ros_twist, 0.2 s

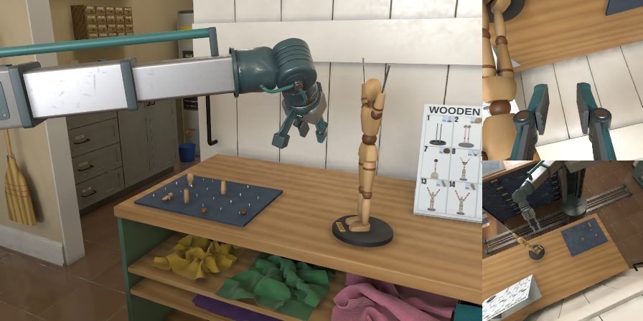R 629 -601 255, 74 7 -67, 8 98 19, 29. Base. Camera -230 -880 474, 84 45 -30, 46 -89 -2

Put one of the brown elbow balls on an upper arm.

twist: {linear: {x: 0.002, y: 0.204, z: -0.113}, angular: {x: -0.15, y: 0.21, z: 0.17}}
gripper: {position: 0.026}
cmd_vel: {linear: {x: 0.000, y: 0.000}, angular: {z: 0.00}}
